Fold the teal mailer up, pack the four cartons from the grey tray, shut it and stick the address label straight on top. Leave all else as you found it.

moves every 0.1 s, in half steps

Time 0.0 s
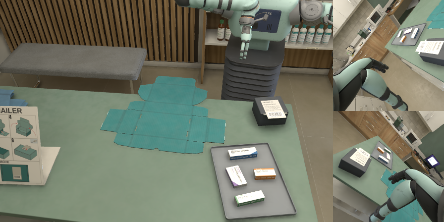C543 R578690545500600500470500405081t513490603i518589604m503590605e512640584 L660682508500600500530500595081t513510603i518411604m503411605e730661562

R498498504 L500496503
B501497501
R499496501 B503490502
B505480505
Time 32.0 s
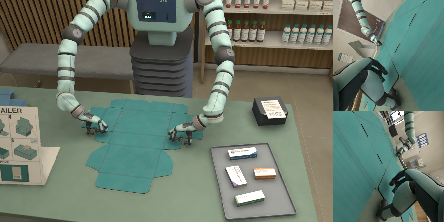C543 R414747477514593466596479483025t513514590i513565591m506537562e390666550 L501747462474593474596521483025t513486590i513434591m505463562e554688533

Lt501501500
hold
Rt503498501 Lt502501501
R504502502 L496502504
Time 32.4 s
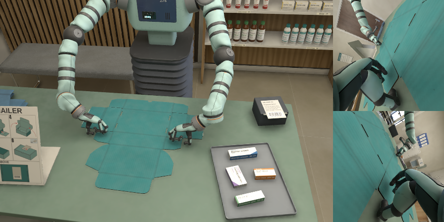C543 R414747477514593466596480483024t512514590i513565591m506537562e390666550 L501747462475593473596521483025t512486590i513434591m505463562e553688533

R508502500 L488502505t503501501
R514502501 L483502505t503501501
R517504501 L483502505
R516504499t503500500 L486502505
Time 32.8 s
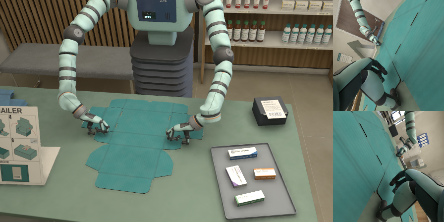C543 R416747477513593466597480483026t512512591i513565591m506537562e391665550 L498747462475593473596520483026t513487590i513434591m505463562e552688533

R514504501 L490502504
Rt503500500 L493502504
R510504502t503501500
R510500502 L493500504
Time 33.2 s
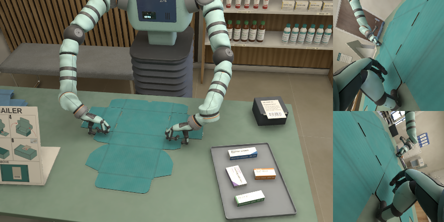C543 R417747477513593466597480483028t513511591i513565591m506537562e391665550 L498747462476593473596520483027t513489591i513434591m505463562e552688533

R510496502t504503500 L493494504t502498500
R510488502 L493488504
R511480503t503504499 L493480507t502497499
R514470503t501505498 L490470507t501495498
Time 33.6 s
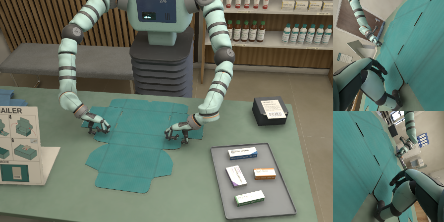C543 R417745476513593466597480483029t516509592i513565591m506537562e390663550 L497745462476593474596520483029t515491592i513434591m505463562e554688533

R518462502t500506498 L486462508
R525460501500500497500t499507497 L478460509t500494498
R534460499499500496500t499508497 L470460509500500503500t500493497
R543464496499500493500 L461464508501500507500t501492497
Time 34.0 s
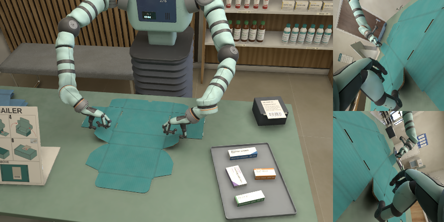C543 R420736476513593465597480483029t515510591i513565591m506537562e387655550 L495736463476593473596520483029t514490591i513434591m505463562e558686533

R548470493500500489500t500508497 L456470508502500511500t501492497
R551480491499500487500 L451480509504500513500
R553490489499500487500 L450490508504500513500t503497499
R551498491499500487500t503500500 L450496508502500511500t504500500
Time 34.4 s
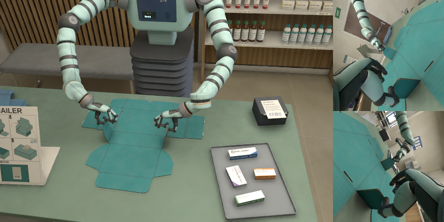C543 R429730475520591465595473483019t512519587i513565591m506537562e389652549 L485730465469591474595527483020t512481588i513434591m505463562e555686532

R548502493498500489500 L451502509502498511500t504503501e477506499
R544508495498500489500t503495502 L456508511502498511500t503505502e474510502
R538512494498500489500t502494503 L461514511501500510500t502506502e469516504
R535514497498500489500t501495502 L467514511501500510500t500504502e469516504
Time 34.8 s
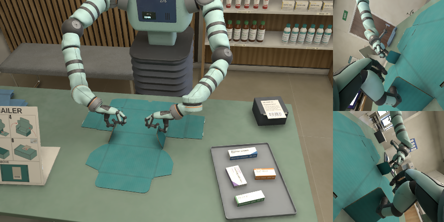C543 R439732472527589464593466484022t515516589i513565591m506537562e393657547 L475732466462589476592535484023t516485589i513434591m505463562e550688532

R530518500496500490500t500496502 L474518510501500510500t500503501
R524522502498500491500 L480522508501500510500t500503501
R515526502499500493500t500498501 L486524505501500507500
R507524502497500494500t500499500 L493524504500500506500
